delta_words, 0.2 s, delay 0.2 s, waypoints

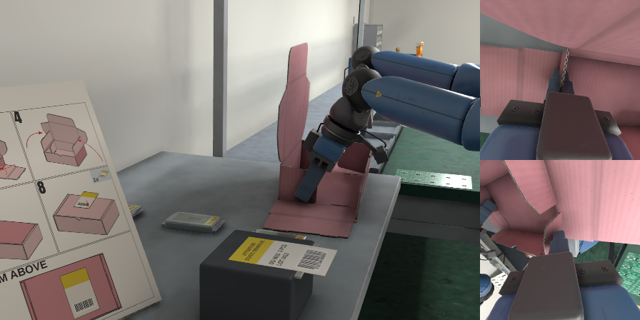R 271 310 1286, -14 87 -47, 25 49 83, 0. L 128 334 1057, -41 90 14, 31 0 95, 7. Base. Camera 358, 0 25 97, 100 -2 0

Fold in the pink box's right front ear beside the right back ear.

R left 15 up 4 near 43 tipaway 0 open 2 L right 1 down 8 near 2 tipnear 1 cw 1 tipright 1 close 1 B500500500
